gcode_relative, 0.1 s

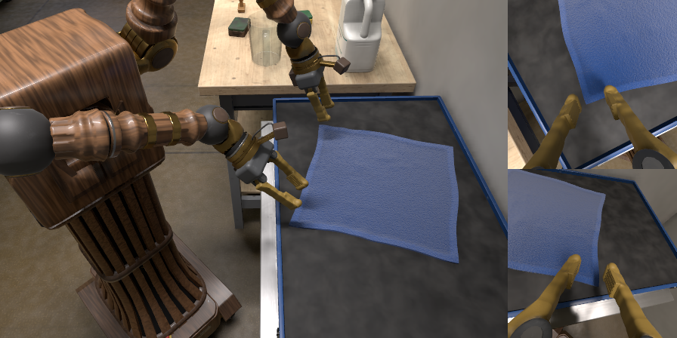R 515 226 1038, 70 35 -62, 44 -90 0, 35. L 394 468 1037, 36 19 -91, 47 -88 0, 36. Camera 804 -142 1613, -50 45 -74, 70 72 -3

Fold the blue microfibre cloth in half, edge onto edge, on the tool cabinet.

T1 G91 G1 X0.8 Y-0.6 Z-0.9
T2 G91 G1 X0.1 Y-0.4 Z-1.8
